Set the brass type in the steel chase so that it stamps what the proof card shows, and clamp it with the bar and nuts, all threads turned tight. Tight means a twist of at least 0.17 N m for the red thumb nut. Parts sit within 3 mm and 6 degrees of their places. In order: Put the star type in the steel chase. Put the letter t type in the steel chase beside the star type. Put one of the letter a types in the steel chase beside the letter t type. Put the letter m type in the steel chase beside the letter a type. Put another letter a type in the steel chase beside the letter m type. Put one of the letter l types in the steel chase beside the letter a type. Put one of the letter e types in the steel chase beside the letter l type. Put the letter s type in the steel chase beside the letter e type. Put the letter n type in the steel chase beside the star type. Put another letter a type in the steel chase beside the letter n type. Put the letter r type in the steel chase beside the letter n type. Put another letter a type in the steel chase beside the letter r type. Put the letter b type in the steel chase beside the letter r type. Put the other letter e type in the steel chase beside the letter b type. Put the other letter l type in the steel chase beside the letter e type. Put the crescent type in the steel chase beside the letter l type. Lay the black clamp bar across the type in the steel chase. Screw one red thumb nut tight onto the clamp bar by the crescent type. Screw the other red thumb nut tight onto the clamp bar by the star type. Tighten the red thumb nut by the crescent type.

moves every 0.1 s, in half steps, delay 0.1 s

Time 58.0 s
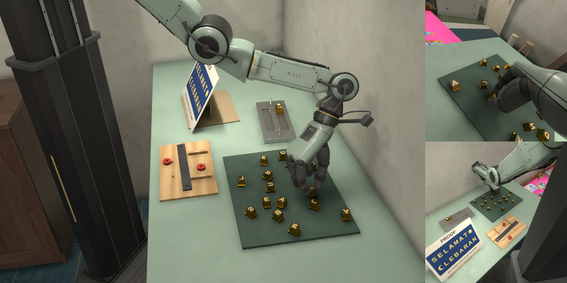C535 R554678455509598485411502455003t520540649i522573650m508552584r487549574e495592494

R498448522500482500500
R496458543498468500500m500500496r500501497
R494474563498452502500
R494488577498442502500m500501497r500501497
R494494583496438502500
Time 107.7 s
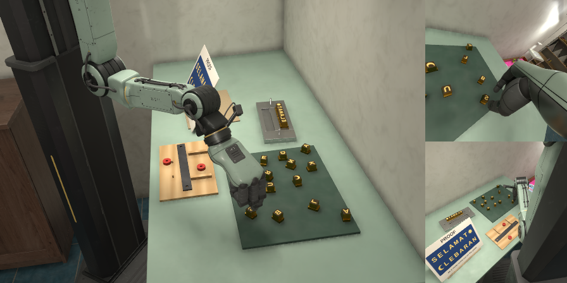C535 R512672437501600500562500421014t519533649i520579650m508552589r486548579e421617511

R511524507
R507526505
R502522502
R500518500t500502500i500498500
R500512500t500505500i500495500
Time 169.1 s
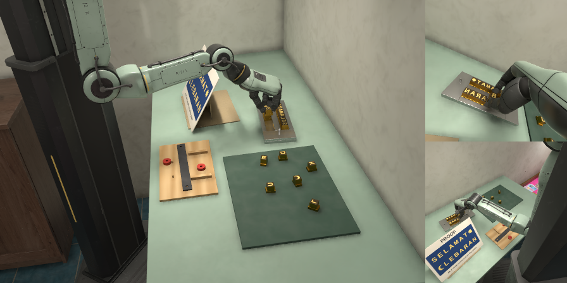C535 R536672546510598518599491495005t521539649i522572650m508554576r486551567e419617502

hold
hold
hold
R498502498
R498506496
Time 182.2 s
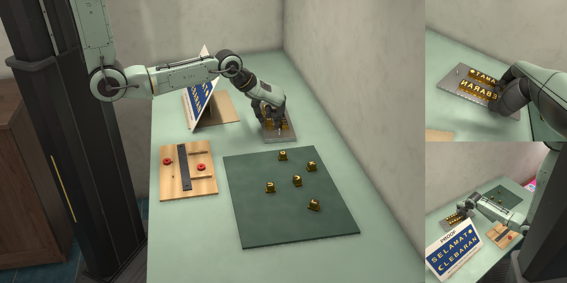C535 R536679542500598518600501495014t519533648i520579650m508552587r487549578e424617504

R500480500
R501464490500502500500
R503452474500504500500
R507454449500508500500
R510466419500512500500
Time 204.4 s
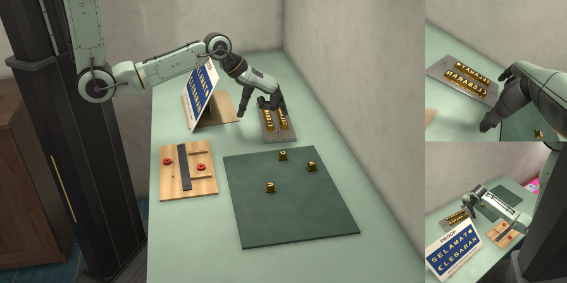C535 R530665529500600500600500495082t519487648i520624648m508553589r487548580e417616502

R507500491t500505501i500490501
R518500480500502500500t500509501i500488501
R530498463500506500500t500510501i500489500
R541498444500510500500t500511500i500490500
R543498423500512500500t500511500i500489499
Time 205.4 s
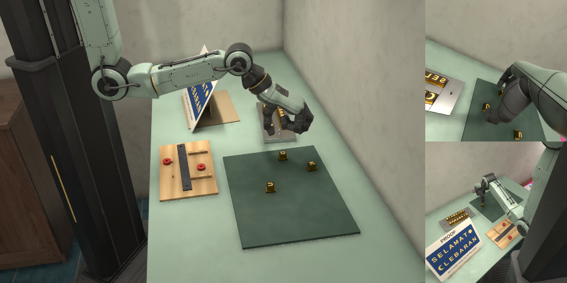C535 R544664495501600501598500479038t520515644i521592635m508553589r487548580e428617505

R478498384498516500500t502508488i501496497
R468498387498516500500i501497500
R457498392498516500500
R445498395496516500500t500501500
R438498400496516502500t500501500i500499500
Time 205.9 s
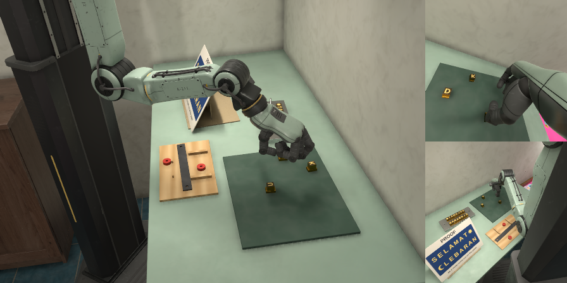C535 R537664463501600502594500465024t522525629i523585631m508553589r487548580e429617505

R430498405498516502500t500502500
R425498409498516500500t500502500i500497499m500500499r500500499
R419498414498516500500i500500499m499500500r500501500
R412498420498516502500t500502500r500500501
R406498427498516502500t500501500r500500501
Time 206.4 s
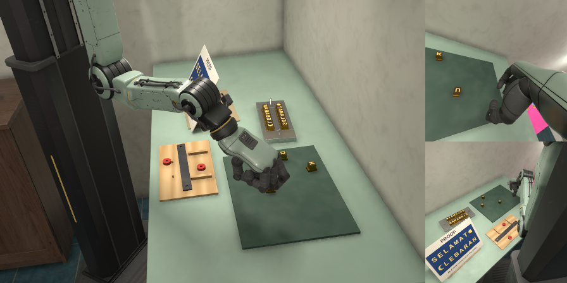C535 R517663437502600501587499451021t522528629i523583630m508553589r487549579e427617507

R403498433498516502500
R399498440498516502500
R394498446498516502500
R391498455500516504500
R388498463500518504500
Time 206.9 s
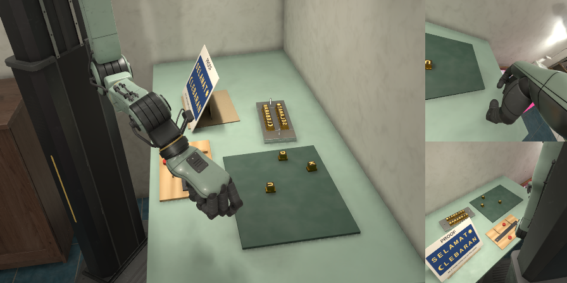C535 R489662419502600501579499438021t522528629i523584630m507553589r487548580e426617511

R385498473498518504500
R384498484498518502500
R383498494500518502500
R384498508500518504500
R388498521500516504500
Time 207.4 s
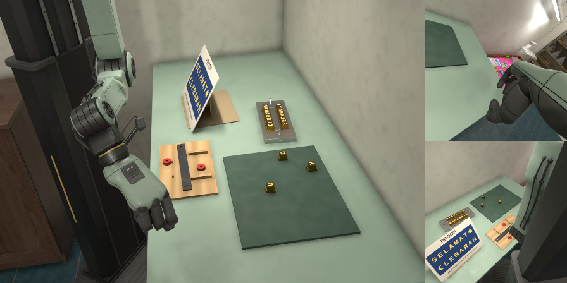C535 R458662413502600500567499426021t522528629i523584630m507553589r487548580e428617516

R395498537500516504500
R405496550502518504500
R418498561502518504500
R434500567502516504500
R454498565502512502500
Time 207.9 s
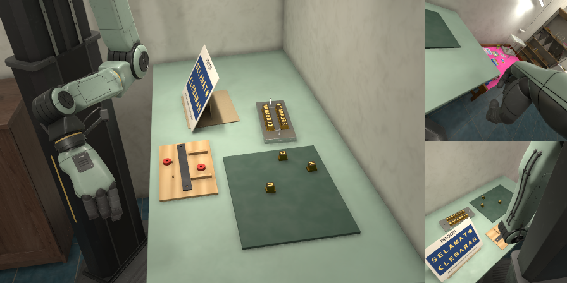C535 R431661424501600500554499416021t522528629i523584630m507553589r487548580e435615527

R470498559502510502500
R481500550502508502500
R490500537502506502500
R496498522
R499500510
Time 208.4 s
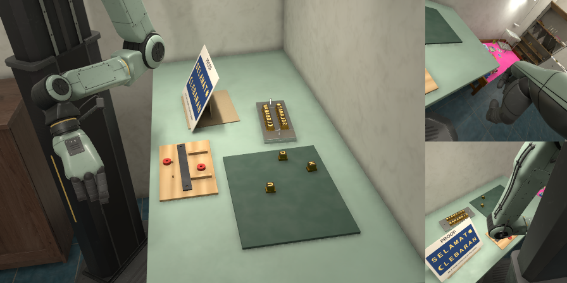C535 R424660437501600500547499412021t522528629i523584630m507553589r487548580e446611536

hold
R500500500500500502500
hold
hold
B500500501
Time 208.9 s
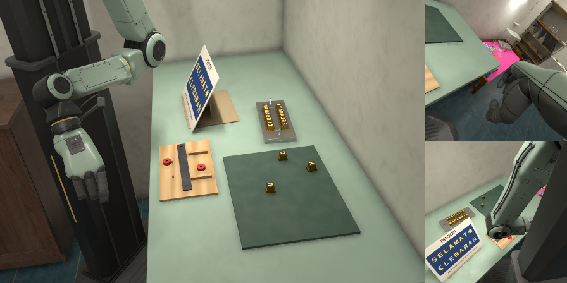C535 R424660438500600500547500412021t522528629i523584630m507553589r487548580e446610537

B499500505
B497500511
R500500500 B496500518
B495500524
B494500529
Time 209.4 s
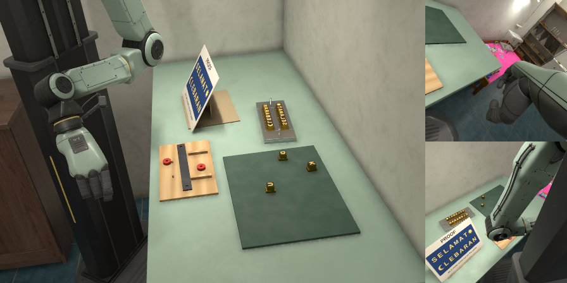C535 R426660439500600500551500414021t522528629i523584630m507553589r487548580e445610539

B493500534
B492500539
B490500544
B489499549
R500500502 B489499553
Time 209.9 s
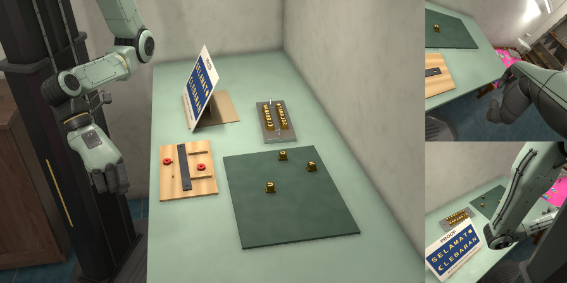C535 R433660444500600500563500422021t522528629i523584630m507553589r487548580e437610545

R502500500 B488499555
B487499558
B487499562
B486499564
B485499565
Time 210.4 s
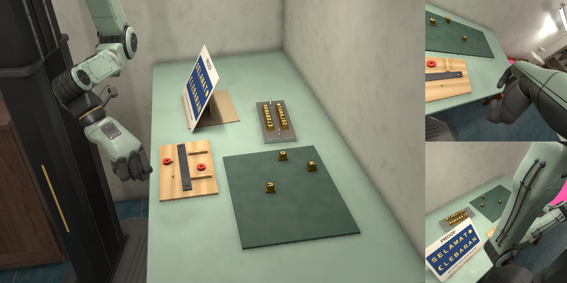C535 R442660454500600500579500439021t522528629i523584630m507553589r487548580e424610553

B485499567
B486499568
R500500500 B486499568
B485499568
B485499567
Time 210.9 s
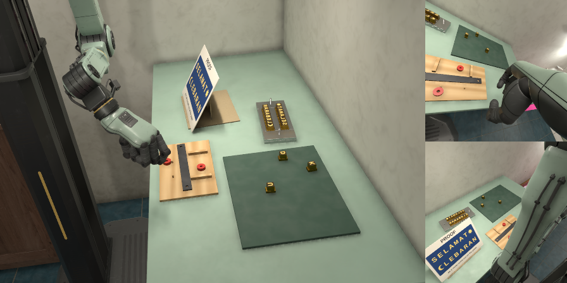C535 R449660467500600500592500461021t522528629i523584630m507553589r487548580e406610558

B486499566
B486499564
B487499562
B487499558
B488499555
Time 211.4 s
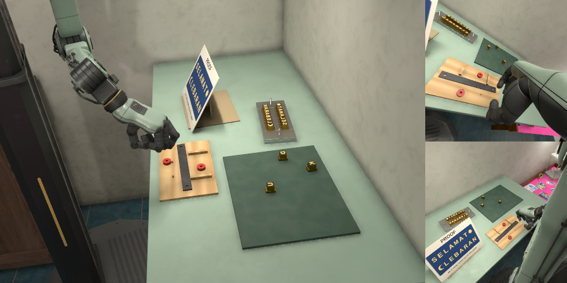C535 R453660481500600500599500485021t522528629i523584630m507553589r487548580e388610558

B489499552
B490499548
B490499544
B492499538
B493499533
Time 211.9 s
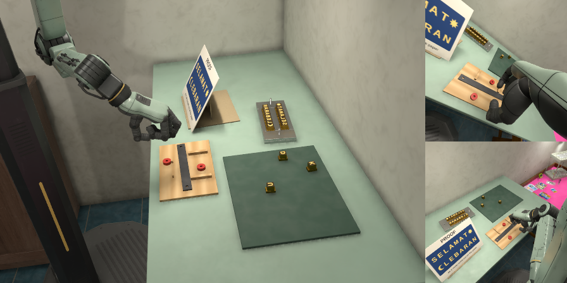C535 R453660491500600500600500504021t522528629i523584630m507553589r487548580e374610555

B494499528
B495499523
R499500498 B496499517
B498499512
hold
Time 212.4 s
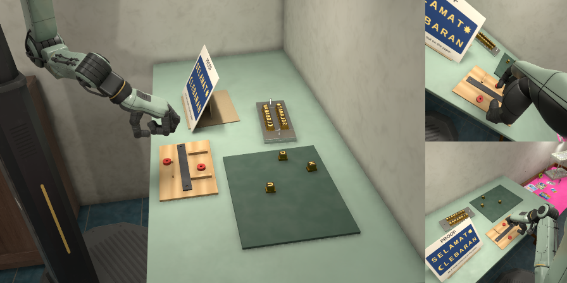C535 R452660496500600500599500513021t522528629i523584630m507553589r487548580e368610553

hold
hold
hold
hold
B500500500 E497500
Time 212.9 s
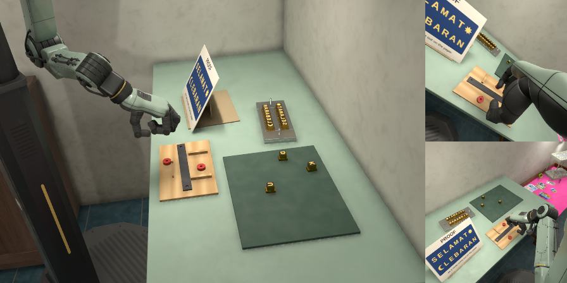C535 R452660497500600500599500513021t522528629i523584630m507553589r487548580e367610553

E480500
E450500
E416500
E387500
E368500
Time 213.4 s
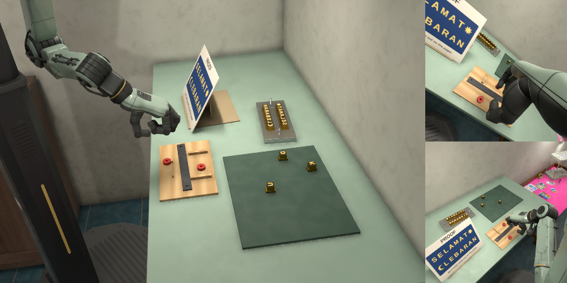C535 R452660497500600500599500513021t522528629i523584630m507553589r487548580e367610553

E360500
E366500
E385500
E415500
E451500
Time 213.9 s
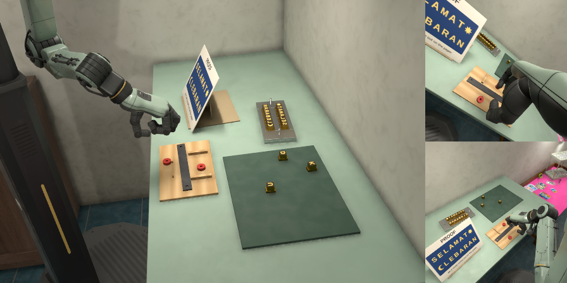C535 R452660497500600500599500513021t522528629i523584630m507553589r487548580e367610553

hold
hold
hold
hold
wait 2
R510504498t500498500i499502500
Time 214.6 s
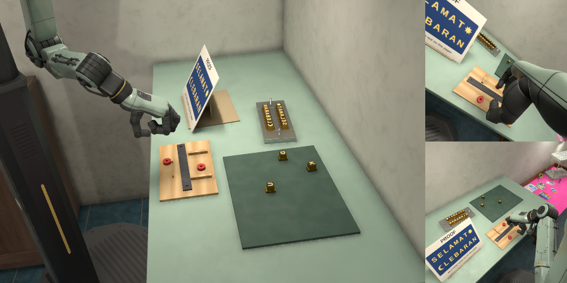C535 R452660497500600500599500513021t522528629i523584630m507553589r487548580e367610553

R524510495t500497500i499503500
R538518492
R546524492500498500500
R549530490
R542536492
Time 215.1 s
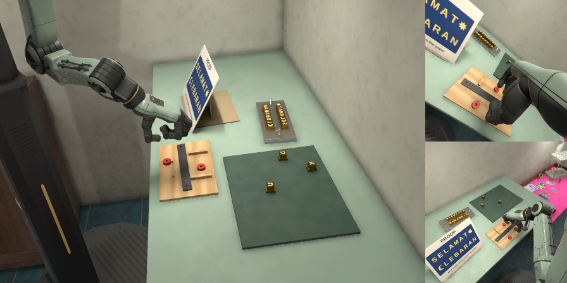C535 R461665495499600500599501514025t522526629i522587630m507553589r487548580e369613546

R530540495
R516538497
R506530500
R502520500
R500510500
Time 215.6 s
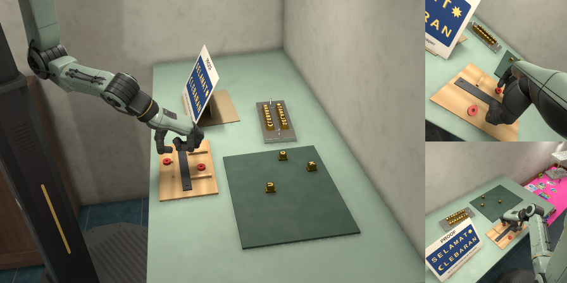C535 R467674494499600500599501514025t522526629i522587630m507553589r487548580e373614540

hold
hold
R502512500t500502500i500499500
R504526502t500501500
R504536502500498500500t500505499i500496499m501499498r500500498
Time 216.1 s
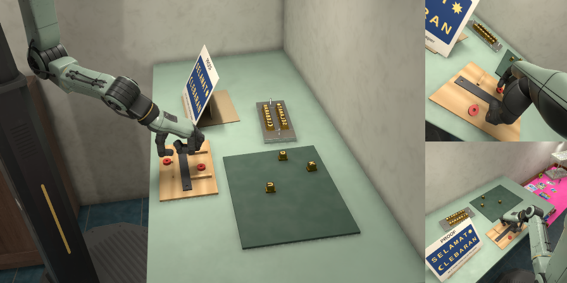C535 R468677494500600500599500514024t522526629i522587630m507553589r487548580e373614540

R504540500t500502500i500498500m501500500r500500499
R502536500t500503499i500497499r500500499
R500526500t500499501i500500501r500500501
R500516500t500501500i500498500
R500510500t500499501i500501501
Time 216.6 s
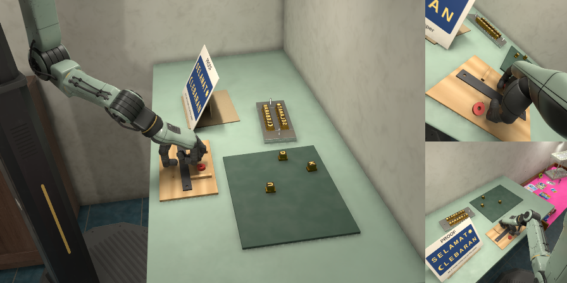C535 R468686494500600500599500515020t522529629i523584630m508553589r487548579e374615539

Rt500499500
Rt500499500
Rt500502500i500498500
R498502500t500506500i500494500
Rt500509500i501491500
Rt500510500
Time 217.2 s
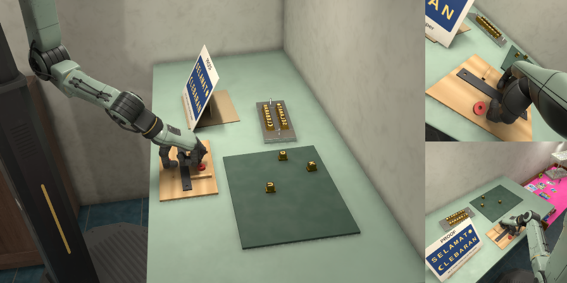C535 R468687494500600500599500515017t522531629i523582630m508553589r487548580e374615539

Rt500500499i500499499r500500499
Rt501503497i501497497m500500497r500500497
R502502500t501506496i501492496m500500496r500500496
Rt501508497i502491497
Rt501510497i502491497m500500496r500500497
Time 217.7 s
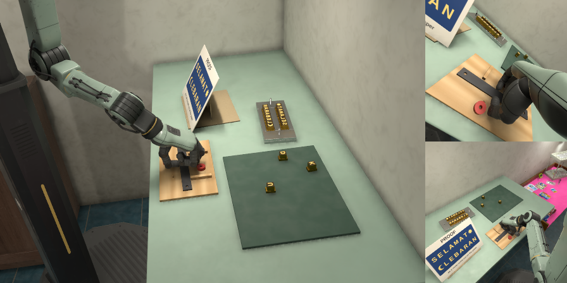C535 R468687494500600500599500515010t523536628i524576629m508553587r487549577e374615539

Rt501511496i502490496m500500496r500500497
Ri501490496m500500496r500500497
R500502502m500500496r500501497
Rm500500496r500501497
hold
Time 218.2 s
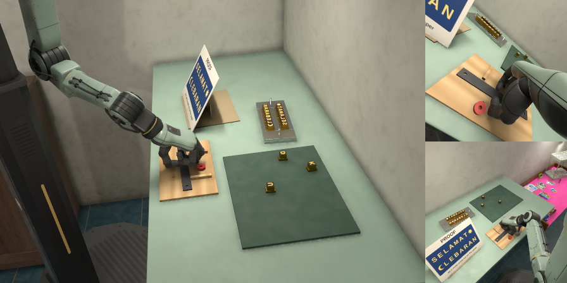C535 R468687494500600500599500515009t522536628i524576630m508553581r487549572e374615539

Rm500501497r500501497
R500500500
R500494500
R500484500m500500499r500502498
R500468500
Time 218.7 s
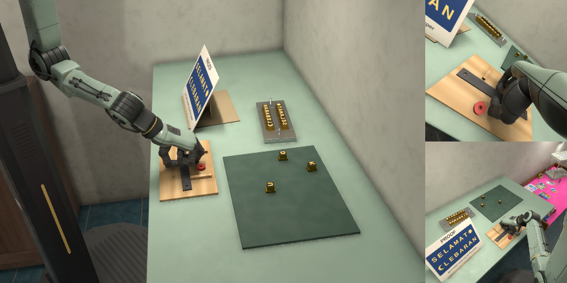C535 R468687494500600500599500515010t522536629i524575630m508554576r487550569e374615539

R500456500
R500442500
R506436502
R533446512
R565460521500502500500
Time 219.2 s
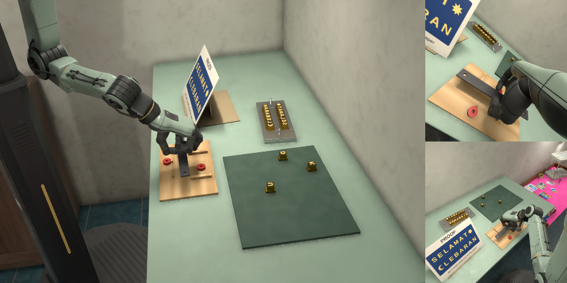C535 R469674495500600500599500515010t522536629i524575630m508554576r487552567e373614540

R585472528
R595482533
R594490535500502498500
R594492537
R594494539500502498500
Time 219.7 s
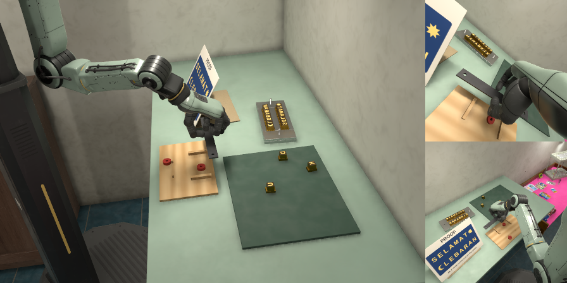C535 R491667503499600499599501513010t522536629i524575630m508554576r487552567e383617528

R594496541502504498500
R592498540
R592498542500502498500
R590498546500502498500
R588498550500504498500
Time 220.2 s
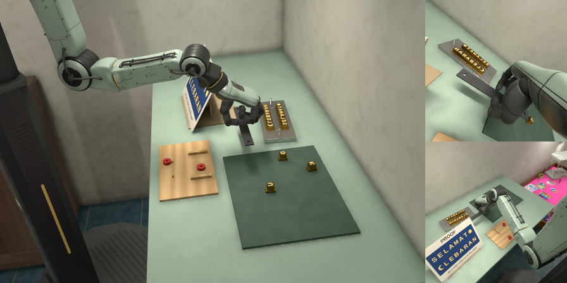C535 R516667515499600500599501511010t522536629i524575630m508554576r487552567e403616522

R584498554500504498500
R577498558500504498500
R565498559500504498500
R555498561500504498500
R539498560500504498500
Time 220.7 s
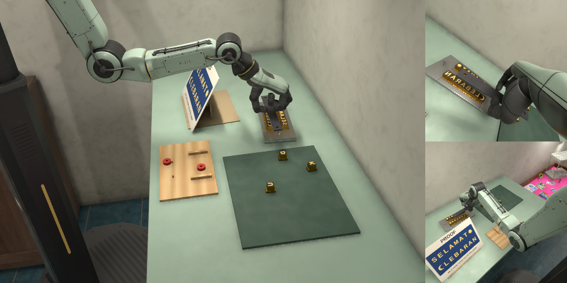C535 R538667531499600500600501507010t522536629i524575630m508554576r487552567e423612525

R523500559500504498500
R506508552500504498500
R496514544
R493520530500502498500
R493522518
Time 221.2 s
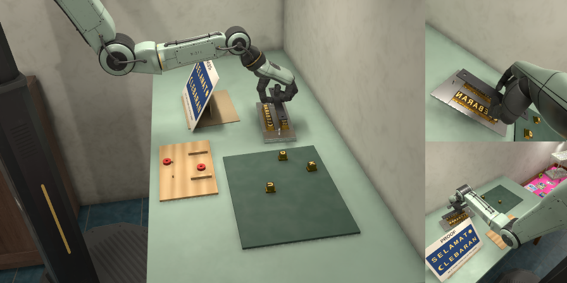C535 R543669546500600499600500504010t522536629i524575630m508554576r487552567e428610529

R496520508
R498514502502500500500
hold
R500500500
R500498500
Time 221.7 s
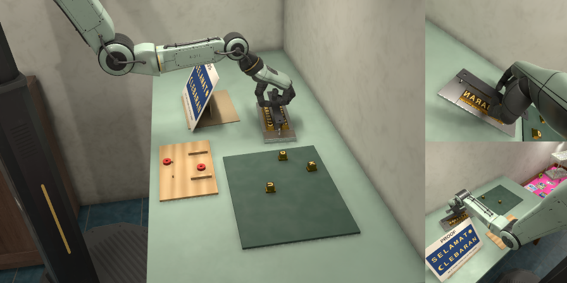C535 R542673549500600500600500503010t522536629i524575630m508554576r487552567e427611530

hold
hold
hold
R498500500
R496504500
R496508500502500500500
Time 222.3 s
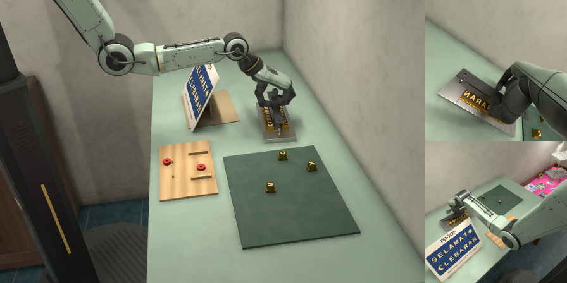C535 R542674549500600500600500503010t522536629i524575630m508554576r487552567e427611530

R496508502
R494508500502500500500
R494510500502500500500
R498508500502500500500
R500506500
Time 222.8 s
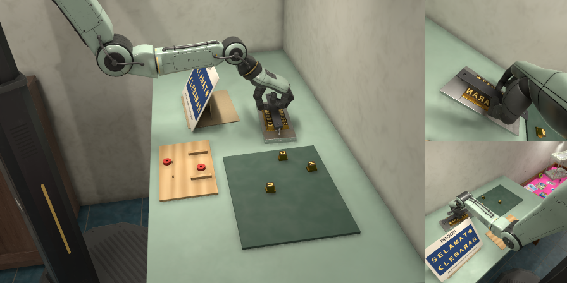C535 R541677549500600502600500503010t522536629i524575630m508554576r487552567e426611530

R502504500
R504504500
R504502500
R502502500502498500500
R502502500
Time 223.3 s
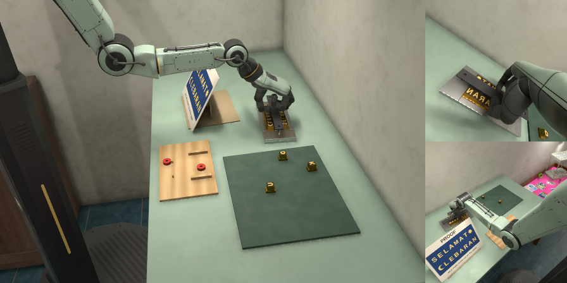C535 R542678549500600503600500503010t522536629i524575630m508554576r487552567e427611530

R502502498502498498500
R502502500502498498500
R500502500502498500500
R498504500
R498506500502500500500
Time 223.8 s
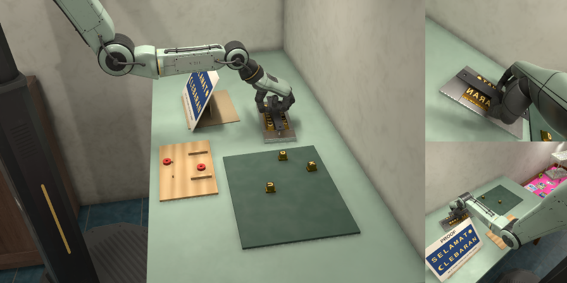C535 R542679549500600505600499505010t523536629i524575630m508554576r487552567e427610529

R498506500
R500502500
R500500500
hold
hold
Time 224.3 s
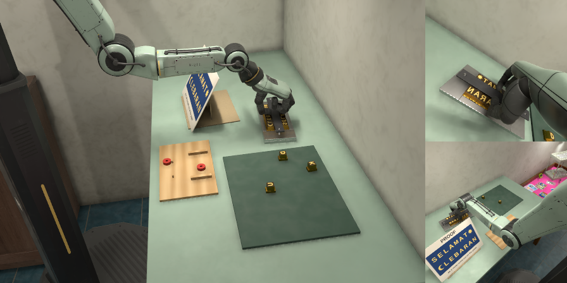C535 R542680549500600505600500505010t523536629i524575630m508554576r487552567e427610529

Rt500511495
Rt500505498i501495498
Rt500499500i500500501
Ri500501500
Rt500499500
Rt500498500i500502499
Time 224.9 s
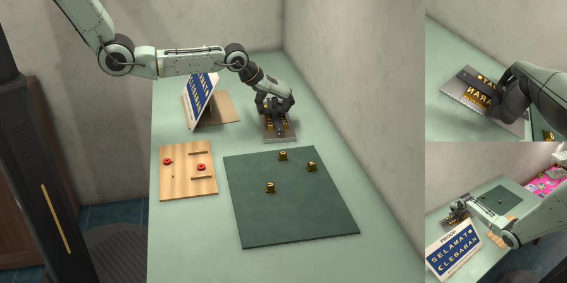C535 R542680549500600505600499505010t523535629i524576631m508554576r487552567e427610529

Rt500495500i499505500m500499506r500498505
Rt500495500i499507500m500499507r500496508
Rm500500507r500497509
Rm499500507r500499507
Rm499500506r500500505
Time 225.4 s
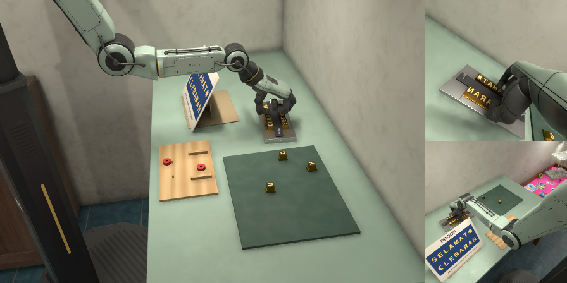C535 R542680549500600505600499505019t523530629i523583630m508553583r487548576e427610529

Rm500499505
hold
hold
R500484500t500499500
R496468496
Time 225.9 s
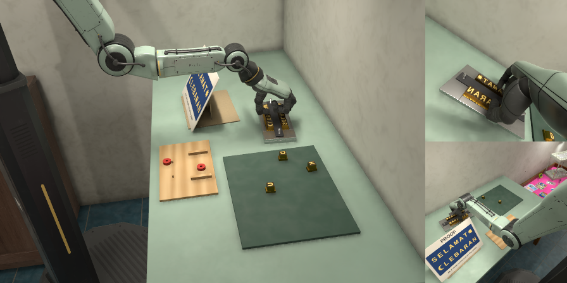C535 R542680549500600505600500505019t523530629i523583630m508552589r487548579e427610529

R481460481
R462462462
R439472441498502502500
R423482426
R416492420498500502500
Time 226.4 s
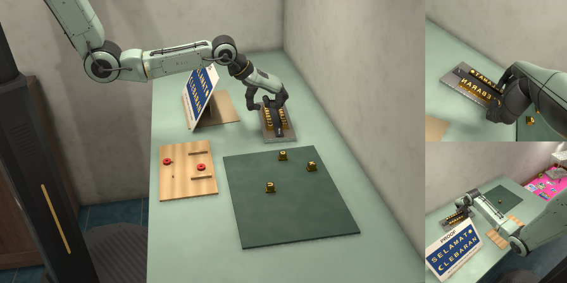C535 R532670539500600505600499504020t523529629i523583630m508552589r487549579e418614526

R416498418496500500500
R416502416
R416504416498502502500
R414504416
R414502418496500502500
